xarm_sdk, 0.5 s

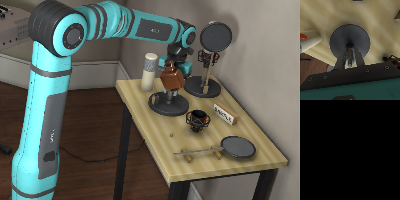R 545 359 63, 0 0 -100, 82 -57 0, 27. Camera 50 -1130 944, 23 83 -51, 97 -20 12
arm.set_servo_cartesian([545.3, 358.7, 63.1, 180.0, 0.1, 55.5])
arm.set_gripper_position(208)

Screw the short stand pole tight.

arm.set_servo_cartesian([545.7, 358.8, 63.2, 180.0, 0.1, 125.3])
